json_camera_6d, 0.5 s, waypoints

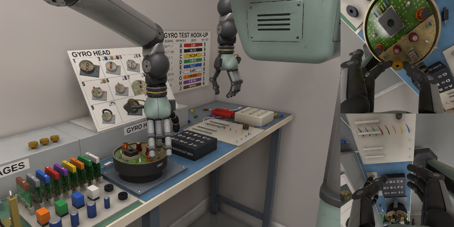R 212 -86 1097, 1 96 28, 75 18 -63, 44, tips 0 -32 145, 23 30 147, 0 30 147, -23 30 147. L -36 89 845, 2 96 28, -12 -28 95, 20, tips 0 21 144, 23 -80 144, 0 -17 146, -23 -82 144. Base. Camera 427, 0 -96 -28
{"right": {"position": [0.212, -0.086, 1.097], "rotation": [0.657, -0.216, 0.723, 0.754, 0.177, -0.632], "gripper": 0.044, "thumb": [0.000, -0.032, 0.145], "index": [0.023, 0.030, 0.147], "middle": [0.000, 0.030, 0.147], "ring": [-0.023, 0.030, 0.147]}, "left": {"position": [-0.036, 0.089, 0.845], "rotation": [-0.993, 0.050, -0.109, -0.118, -0.275, 0.954], "gripper": 0.020, "thumb": [0.000, 0.021, 0.144], "index": [0.023, -0.080, 0.144], "middle": [0.000, -0.017, 0.146], "ring": [-0.023, -0.082, 0.144]}, "base": [0.000, 0.000, 0.000]}

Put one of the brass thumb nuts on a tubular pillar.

{"right": {"position": [0.212, -0.086, 1.098], "rotation": [0.657, -0.216, 0.722, 0.754, 0.177, -0.632], "gripper": 0.044, "thumb": [0.000, -0.031, 0.145], "index": [0.023, 0.030, 0.147], "middle": [0.000, 0.031, 0.147], "ring": [-0.023, 0.030, 0.147]}, "left": {"position": [-0.035, 0.096, 0.847], "rotation": [-0.993, 0.049, -0.108, -0.118, -0.275, 0.954], "gripper": 0.005, "thumb": [0.000, 0.012, 0.142], "index": [0.023, -0.080, 0.145], "middle": [0.000, -0.004, 0.141], "ring": [-0.023, -0.081, 0.144]}, "base": [0.000, 0.000, 0.000]}
